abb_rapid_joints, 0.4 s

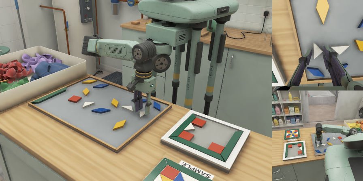R joints 30 105 -71 119 -67 99 89, 555 212 40, 0 0 -100, 7 -100 0, 36. Torso joints 574. Base. Camera 1187 822 576, -62 -64 -46, -72 69 1
MoveAbsJ [30.0,105.3,-71.1,118.6,-67.1,98.6,88.9], vmax, fine, tool0;
g_MoveTo 36.3;
Set_torso [574.5];
Set_base [0.0,0.0,0.0];

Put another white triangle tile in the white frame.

MoveAbsJ [30.0,104.8,-71.8,119.1,-67.8,98.1,89.0], vmax, fine, tool0;
g_MoveTo 22.3;
